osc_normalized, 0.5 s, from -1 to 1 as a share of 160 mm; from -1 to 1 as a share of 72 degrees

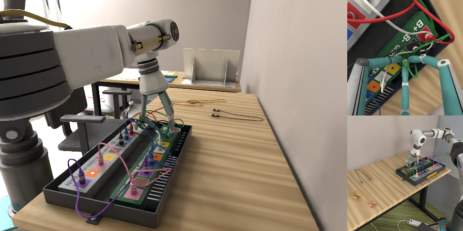R 451 -351 57, 25 -8 -97, 87 -43 26, 14, tips 0 -15 199, 11 7 199, -11 7 199. Base. Camera 187 -887 346, 44 82 -36, 89 -46 2

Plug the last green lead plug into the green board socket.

[-0.002, 0.000, 0.121, 0.047, 0.155, -0.001, 0.71, 0.000, -0.008, 0.001, 0.015, 0.005, -0.003, -0.002, 0.001, -0.002, 0.000, 0.000, 0.000]
